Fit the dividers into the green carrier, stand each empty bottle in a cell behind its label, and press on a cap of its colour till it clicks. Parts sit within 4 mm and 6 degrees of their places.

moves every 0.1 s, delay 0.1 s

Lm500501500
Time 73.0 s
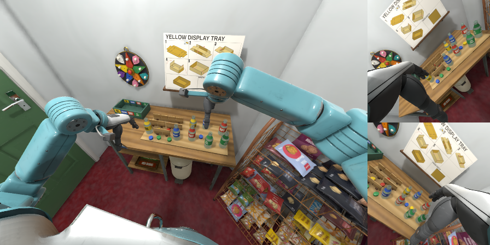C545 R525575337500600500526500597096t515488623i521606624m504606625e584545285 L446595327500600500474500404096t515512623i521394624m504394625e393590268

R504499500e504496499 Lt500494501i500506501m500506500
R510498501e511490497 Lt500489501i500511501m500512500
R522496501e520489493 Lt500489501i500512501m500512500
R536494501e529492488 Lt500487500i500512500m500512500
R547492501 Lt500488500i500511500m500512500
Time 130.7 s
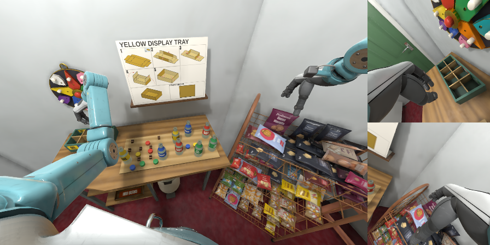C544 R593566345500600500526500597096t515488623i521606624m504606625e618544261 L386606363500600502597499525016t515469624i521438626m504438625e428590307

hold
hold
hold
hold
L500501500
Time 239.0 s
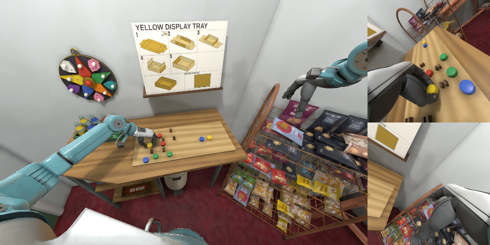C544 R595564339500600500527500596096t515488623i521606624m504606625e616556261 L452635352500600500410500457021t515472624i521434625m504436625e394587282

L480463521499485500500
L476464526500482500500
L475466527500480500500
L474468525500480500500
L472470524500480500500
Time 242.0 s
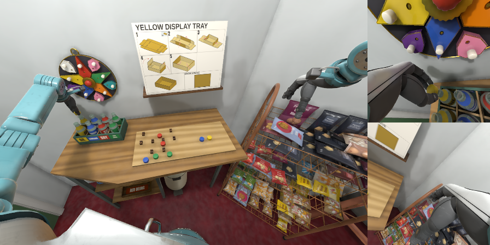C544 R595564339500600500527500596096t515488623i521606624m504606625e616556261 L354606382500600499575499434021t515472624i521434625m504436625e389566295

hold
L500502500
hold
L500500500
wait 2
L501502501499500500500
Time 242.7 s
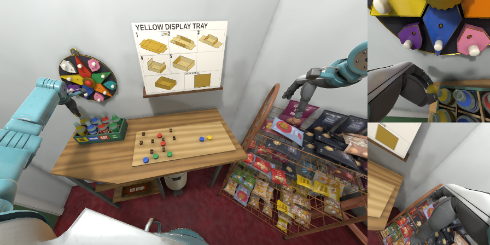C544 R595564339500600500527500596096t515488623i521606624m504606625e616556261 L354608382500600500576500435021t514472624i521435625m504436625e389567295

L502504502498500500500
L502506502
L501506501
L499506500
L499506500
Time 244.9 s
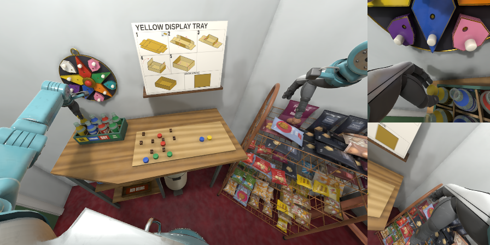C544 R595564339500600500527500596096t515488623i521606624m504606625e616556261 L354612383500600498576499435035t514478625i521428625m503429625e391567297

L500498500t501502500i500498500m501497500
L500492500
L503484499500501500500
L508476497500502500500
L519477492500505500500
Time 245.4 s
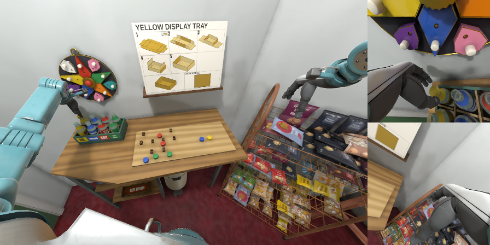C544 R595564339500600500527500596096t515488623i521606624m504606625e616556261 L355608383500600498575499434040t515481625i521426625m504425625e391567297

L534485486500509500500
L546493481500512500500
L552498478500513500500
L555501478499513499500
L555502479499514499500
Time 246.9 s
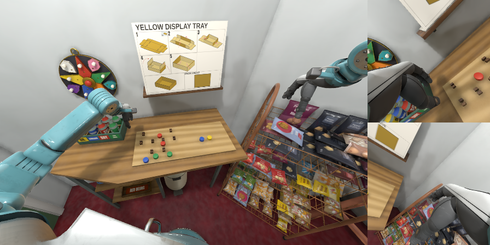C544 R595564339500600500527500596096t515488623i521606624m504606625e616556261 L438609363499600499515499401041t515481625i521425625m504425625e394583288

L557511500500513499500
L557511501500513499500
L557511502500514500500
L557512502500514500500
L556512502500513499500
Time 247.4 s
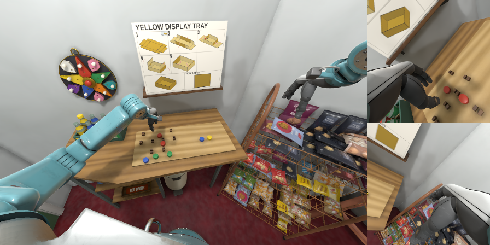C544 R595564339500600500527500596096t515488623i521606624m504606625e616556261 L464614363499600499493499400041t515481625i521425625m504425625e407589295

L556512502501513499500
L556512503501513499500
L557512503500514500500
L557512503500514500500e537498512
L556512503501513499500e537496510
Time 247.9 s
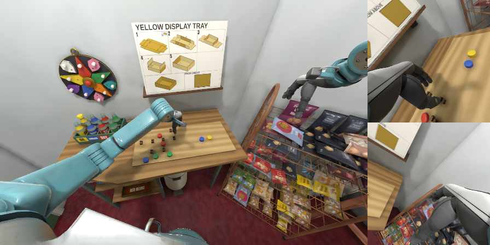C544 R595564339500600500527500596096t515488623i521606624m504606625e616556261 L494621365499600499469499405041t515481625i521425625m504425625e427592301

L556512502501513499500
L556512502500513499500
L556512503500513499500
L556512503500514499500
L551515502501512499500
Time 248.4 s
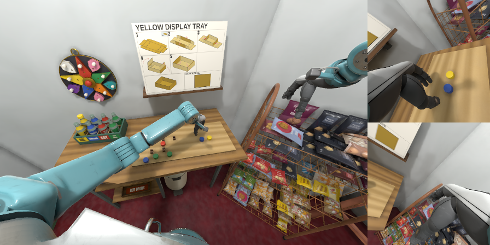C544 R595564339500600500527500596096t515488623i521606624m504606625e616556261 L524627366499600499447499415041t515481625i521425625m504425625e448589305

L541521502501509500500
L526523501500506500500
L512519501500503499500
L502512501
hold
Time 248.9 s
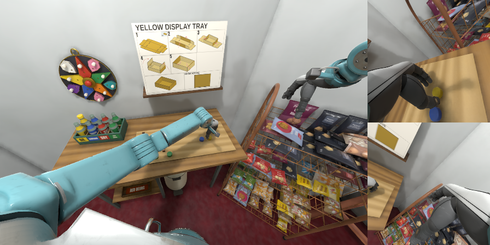C544 R595564339500600500527500596096t515488623i521606624m504606625e615556261 L539637367500600500437500422041t515481625i521425625m504425625e465584305

hold
hold
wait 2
L501504500
L501507500e501497503
L501509500e501496503
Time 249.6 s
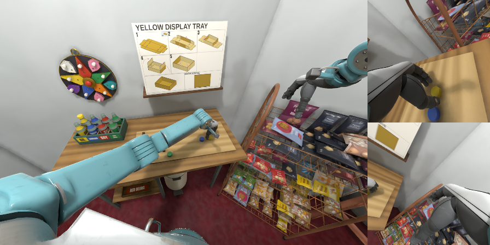C544 R595564339500600500527500596096t515488623i521606624m504606625e616556261 L539639367500600500437500422041t515481625i521425625m504425625e466584305

L500509501t500496500i500502500m500503500e501497502
L500509500t500494500i500504500m500505500e501498501
L500507500t500494500i500504500m500505500e501498502
Lt500495500i500504500m500505500
Lt500495500i500504500m500505500
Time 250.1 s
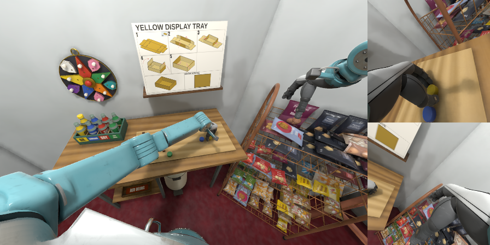C544 R595564339500600500527500596096t515488623i521606624m504606625e616556261 L539642367500600500437500422030t515475625i521430625m504430625e466582305

Lt500495500i500504500m500505500
Lt500495500i500504500m500505500
Lt500500499i500502500m500505500
Lt500497499m500501500
Lt500492498i500503499m500501499
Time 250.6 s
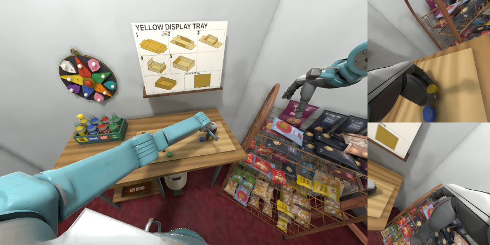C544 R595564339500600500527500596096t515488623i521606624m504606625e616556261 L539642367500600500437500422024t515473625i521433625m504436626e466582305

Lt501487497i500505498m500502498
Lt501489497
Li499506498m500504498
Li499507499
hold
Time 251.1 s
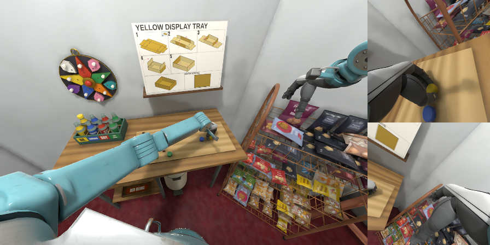C544 R595564339500600500527500596096t515488623i521606624m504606625e616556261 L539642367500600500437500422021t516470624i521433625m504435625e466582305

hold
L500495500
L498488500
L489478500500499500500
L476473500500497500500
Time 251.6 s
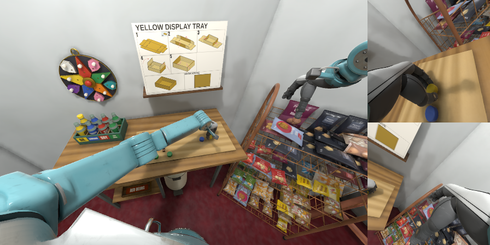C544 R595564339500600500527500596096t515488623i521606624m504606625e616556261 L538639367500600500437500422021t516470624i521433625m504435625e465582306

L461475500500494500500
L449481500500493500500
L443485500499492500500
L442486500499492500500
L442486501499492501500e451499497
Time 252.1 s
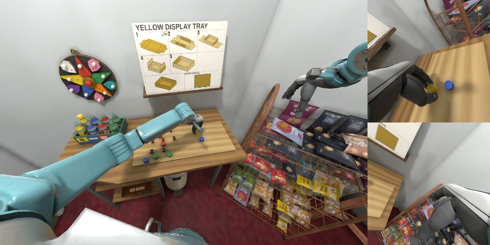C544 R595564339500600500527500596096t515488623i521606624m504606625e616556261 L512627367501600500448501415021t516470624i521433625m504435625e438587307

L442486501500492501500e452496495
L442486500500492500500e454494493
L443485500499492500500
L443486500499492500500
L443486500500492500500t500491498m500504499
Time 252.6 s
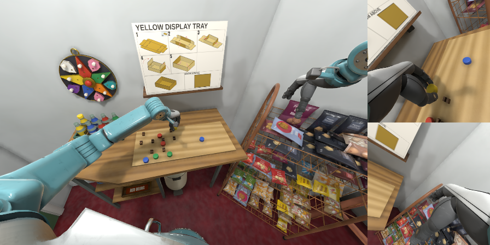C544 R595564339500600500527500596096t515488623i521606624m504606625e616556261 L485620367500600500459500409021t516470624i521433625m504435625e418585304

L442486500500492501500
L443485500499492501500
L443486500499492500500
L443486501500492500500
L442487501500492500500
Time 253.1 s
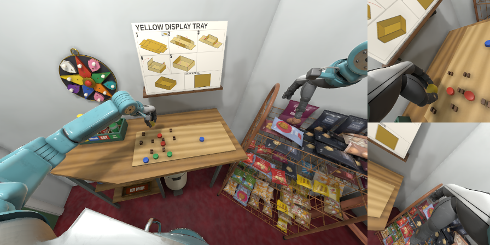C544 R595564339500600500527500596096t515488623i521606624m504606625e616556261 L455613367500600500473500404021t515471624i521434625m504435625e397578296

L442487500500492500500
L442488500500492501500
L443488500500492501500e472467480
L442489501499492500500
L441489501499492500500
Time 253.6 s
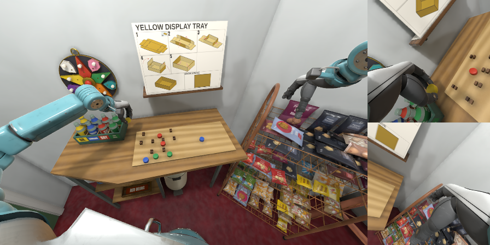C544 R595564339500600500527500596096t515488623i521606624m504606625e616556261 L425606368500600500487500401021t515471624i521434625m504435625e380564285

L442490500500492500500
L442491500500492500500
L441493500500492500500
L441495500500492501500
L441497500500492501500
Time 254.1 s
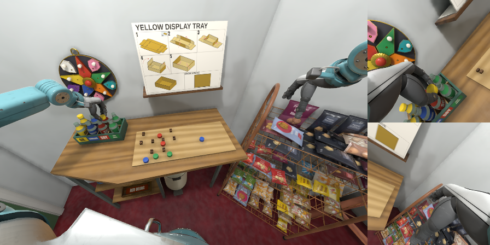C544 R595564339500600500527500596096t515488623i521606624m504606625e616556261 L391601368500600500503500400021t515471624i521434625m504435625e371542275

L441499500500492500500
L441500500500491500500
L443501500500492500500
L452509500500493500500
L464516500500495501500
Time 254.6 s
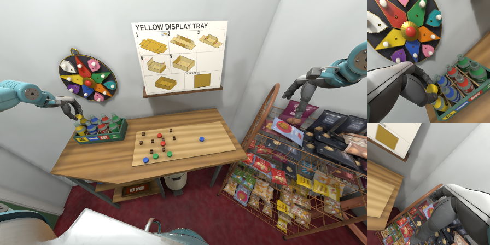C544 R595564339500600500527500596096t515488623i521606624m504606625e616556261 L362602368501600500517500401021t515471624i521434625m504435625e371539274

L479518500500497501500
L492514500
L499508500
hold
hold
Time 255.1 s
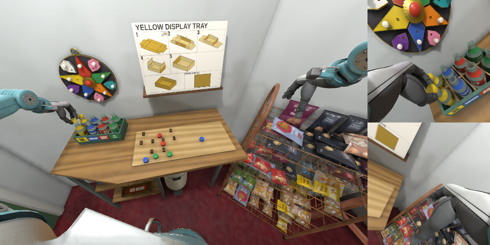C544 R595564339500600500527500596096t515488623i521606624m504606625e616556261 L356608368500600500520500402021t515471624i521434625m504435625e371544275

hold
hold
L501502500502500499500
L501504499503500499500
L501505499502500499500
L500505500
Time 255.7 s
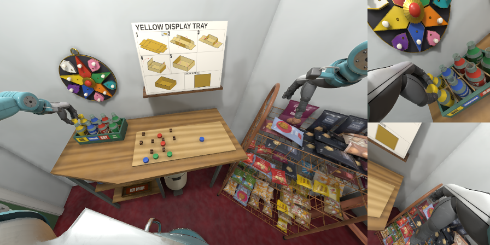C544 R595564339500600500527500596096t515488623i521606624m504606625e616556261 L357609368501600503520502402021t515471624i521434625m504435625e371542274

L500506500
L500506500
L500505500t499490498
L500505500
hold
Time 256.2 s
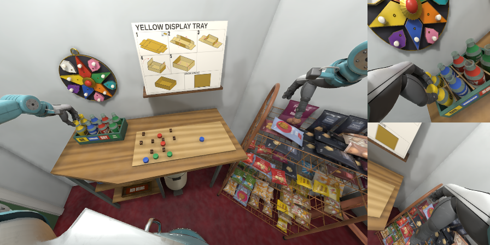C544 R595564339500600500527500596096t515488623i521606624m504606625e616556261 L357612368501600503520502402021t514471624i521434625m504435625e371544275

hold
hold
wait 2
L500501500t501495499i500503499m500502500
Lt501500500i500501500m500501500
L500501500t500501500i500499500m500499500
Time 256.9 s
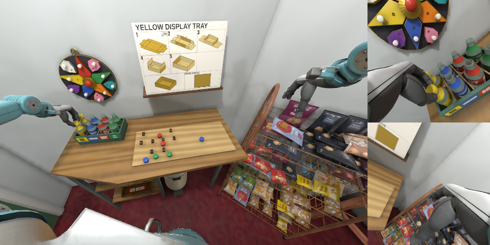C544 R595564339500600500527500596096t515488623i521606624m504606625e616556261 L357613368501600503520502402022t514471625i521434625m504435626e371545275

Lt500502500i500498500m500498500
Lt500502500i500497500m500497500
Lt500502500i500497500m500497500
Lt500506500i500495500m500495500
Li500497500
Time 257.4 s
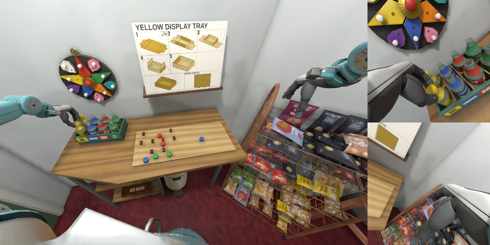C544 R595564339500600500527500596096t515488623i521606624m504606625e616556261 L357613368501600503520502402028t514474625i521430625m504431626e371545275

Lt501504500
hold
L500497500t501503500i500498500m500497500
L500492500
L502488500t500502500
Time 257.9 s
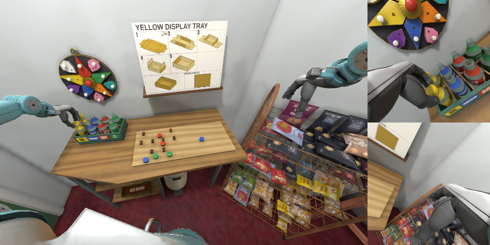C544 R595564339500600500527500596096t515488623i521606624m504606625e616556261 L357612368501600503520502402038t515480625i521427625m504427626e371545275

L507488501
L518491504
L533496507
L546499509
L554500511500499500500
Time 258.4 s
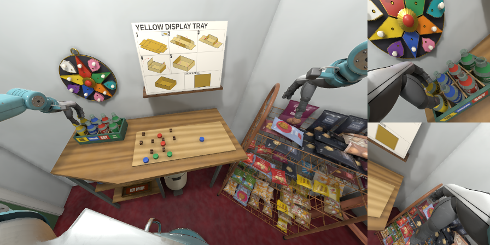C544 R595564339500600500527500596096t515488623i521606624m504606625e616556261 L367608370501600502520502402040t515481625i521426625m504425626e371542274

L557500512
L558501511
L558501508499500500500
L558503503
L558507495500499500500
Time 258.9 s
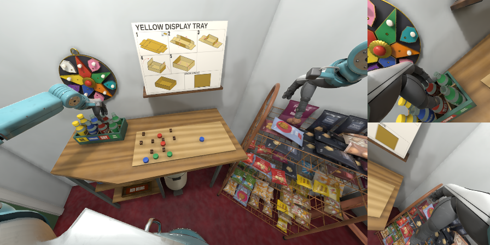C544 R595564339500600500527500596096t515488623i521606624m504606625e616556261 L397608375501600502521501402040t515481625i521426625m504425626e375556280

L556510488500499500500
L553513480
L549515473499500500500
L545517466
L540519462e504512497
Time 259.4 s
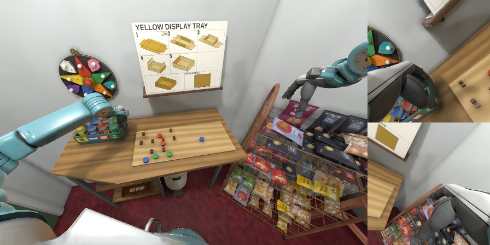C544 R595564339500600500527500596096t515488623i521606624m504606625e616556261 L426615363500600501522501402040t515481625i521426625m504425626e382568284

L537520459499499500500e503513495
L534521457
L533522455
L532522455
L529523460
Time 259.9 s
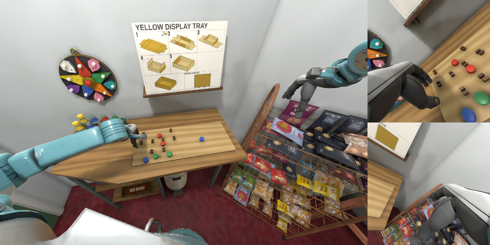C544 R595564339500600500527500596096t515488623i521606624m504606625e616556261 L443625343500600501523501403040t515481625i521426625m504425626e384575281

L524527468499500500500
L516526479
L507521490
L502513497
hold
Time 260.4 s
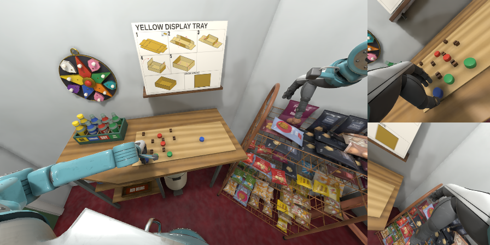C544 R595564339500600500527500596096t515488623i521606624m504606625e616556261 L452637331500600500523500403040t515481625i521426625m504425626e389586277

hold
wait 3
L499503501
L500507501
L500510500
L500510500t500496500i500503500m500504500
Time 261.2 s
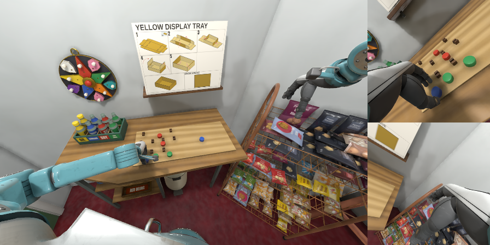C544 R595564339500600500527500596096t515488623i521606624m504606625e616556261 L452639331500600500523500403040t515481625i521426625m504425626e390587276

L500509500t500493500i500505500m500506500
L500507500i500505500
Lt500494500i500505500m500506500
Lt500495500i500505500m500506500
Lt500495500i500505500m500506500
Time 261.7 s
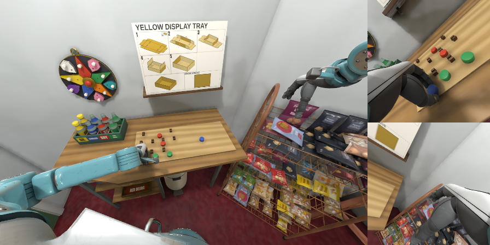C544 R595564339500600500527500596096t515488623i521606624m504606625e616556261 L451642331500600500523500403028t515474625i521431625m504431626e390588276

Lt500499500i500501500m500506500
Lt500498499i500502499m500501499
Lt500493498i500504499m500502499
Lt501489497i500506498
Lt501491498i500505499
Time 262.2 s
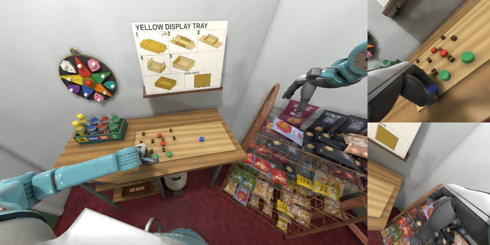C544 R595564339500600500527500596096t515488623i521606624m504606625e616556261 L451642331500600500523500403023t515473625i521434625m504436626e390588276

Lm501503499
hold
hold
L500495500t500491498i499506499e499496504
L499488501
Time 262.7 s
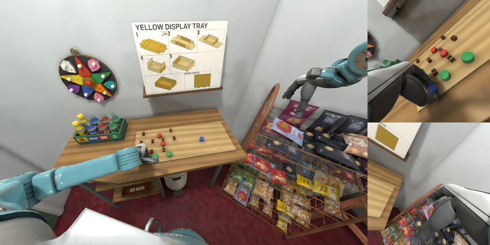C544 R595564339500600500527500596096t515488623i521606624m504606625e616556261 L451642331500600500523500403022t515472624i521434625m504436626e390588276

L493477507500499501500
L486469515500498500500t501491498m500504498
L476468526500497500500
L468472534500497500500
L464475539500496500500
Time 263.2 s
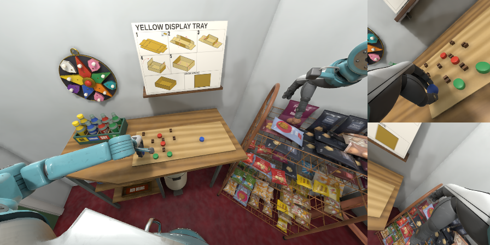C544 R595564339500600500527500596096t515488623i521606624m504606625e616556261 L446631337500600500525500403022t515472624i521434626m504436625e386581279

L464476539500496500500
L464475538500496500500
L463475538500496500500
L463476538500496500500
L462477537501496500500e499486509
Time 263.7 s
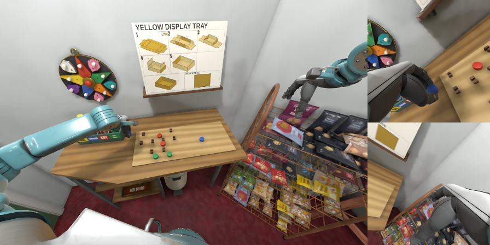C544 R595564339500600500527500596096t515488623i521606624m504606625e616556261 L425616359500600499533499405021t515472624i521434626m504436625e381568283

L460477536501496500500
L458478534500496501500
L456480532500496501500
L454482529501496500500t501490497i500507498m500503499
L450486524501496500500t501489497
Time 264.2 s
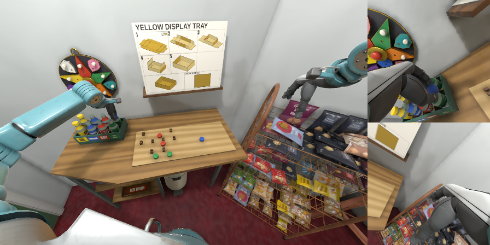C544 R595564339500600500527500596096t515488623i521606624m504606625e616556261 L406606376500600499539499408021t515472624i521434626m504436625e382564288

L447489518500496500500i500508498
L445494511500496501500
L445499505501496501500
L453509502501497501500
L464516501501497500500
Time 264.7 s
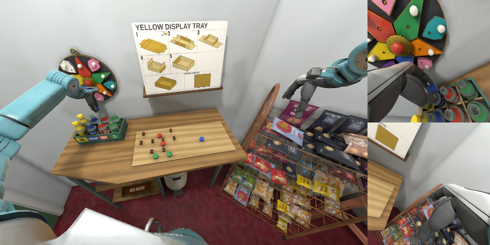C544 R595564339500600500527500596096t515488623i521606624m504606625e616556261 L376602384500600500546500411021t515471624i521434626m504436625e382561290

L481518501500498500500
L493514500
L499508500
L500503500
hold
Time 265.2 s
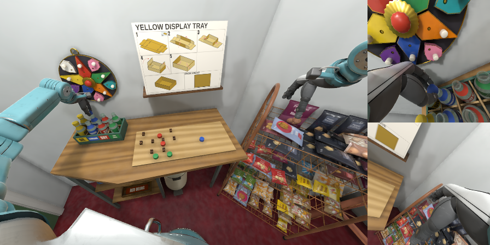C544 R595564339500600500527500596096t515488623i521606624m504606625e616556261 L368608384500600500547500412021t515471624i521434626m504436625e383562290

hold
hold
L500502499502500500500
L500504499504500499500
L500506500
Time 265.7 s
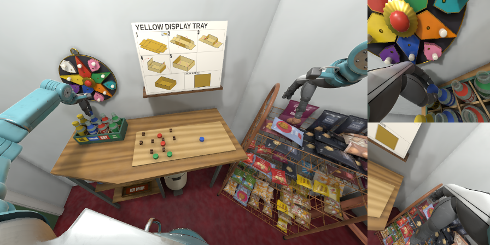C544 R595564339500600500527500596096t515488623i521606624m504606625e616556261 L368609384500600503547502412021t515471624i521434626m504436625e382563288

L500507500502500500500
L500507500
L500505500500500500500
L500503500
hold
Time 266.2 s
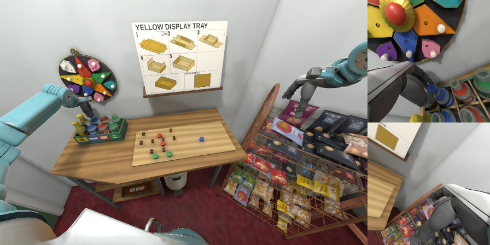C544 R595564339500600500527500596096t515488623i521606624m504606625e616556261 L368612384501600504547503412021t515471624i521434626m504436625e382564288

hold
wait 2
L500501500t500495499i500504499m500502500
L500502500t500501500i500501500m500501500
L500502500i500499500m500499500
Lt500501500i500498500m500498500
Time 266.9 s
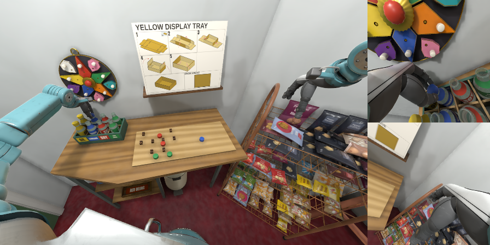C544 R595564339500600500527500596096t515488623i521606624m504606625e616556261 L368613384501600504547503412023t515473624i522434626m504436626e382564288

Lt500501500i500497500m500497500
Lt500502500i500497500m500497500
Lt500506500i500495500m500493500
Lt500505500
hold
hold
